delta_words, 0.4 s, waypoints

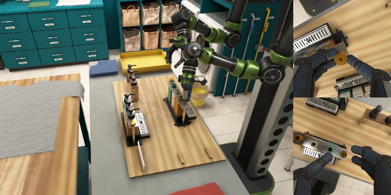R 131 576 1105, -36 91 -19, -59 -7 80, 36, tips 0 -27 146, 12 25 146, -12 25 146. L 177 666 893, 0 100 2, -31 2 -95, 17, tips 0 17 144, 12 -18 146, -12 -17 146. Base. Camera 835, -1 59 81, 100 1 0

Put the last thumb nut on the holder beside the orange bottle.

R right 0 open 1t500499500i500500500m500500500 L down 8 tipaway 1 close 15t500494498i500504498m500506498 B500500500
